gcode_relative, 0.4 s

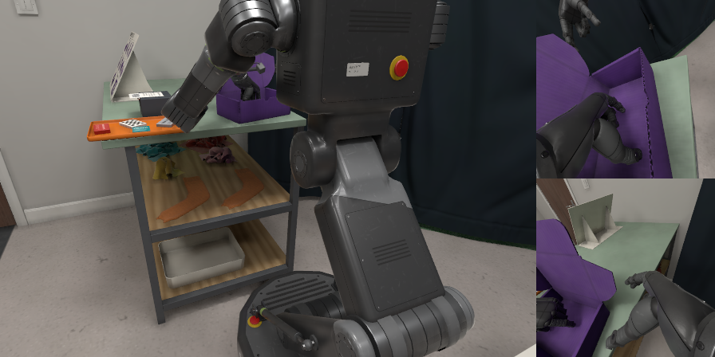R 653 -153 965, -28 65 -71, 95 31 -9, 96, tips 15 -12 123, 24 105 124, 6 107 125, -10 40 66, -21 39 59. L 516 44 841, -1 1 -100, -64 77 1, 51, tips 16 -1 124, 15 -92 125, 6 -43 74, -10 -40 66, -21 -39 59. Base. Camera -611 444 1148, 83 -35 -44, -38 -93 2

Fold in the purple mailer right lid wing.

T1 G91 G1 X-1.6 Y20.5 Z-1.5
T2 G91 G1 X-1.6 Y-0.2 Z-16.6 A-0.1 B-0.1 C-0.2 S51.4
